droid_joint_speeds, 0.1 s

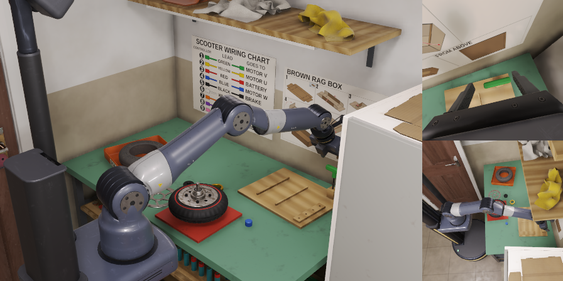R joints 12 73 27 6 49 -11, 828 -146 163, 52 -3 -85, -6 -100 0, 86. Torso joints 552. Base. Camera -595 -1011 1060, 62 64 -45, 72 -70 -1

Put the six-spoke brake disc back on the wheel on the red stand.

[-0.21, -0.62, 1.09, -0.19, -0.38, 0.18, 0.22, 0.000, 0.000, 0.000, 0.00]
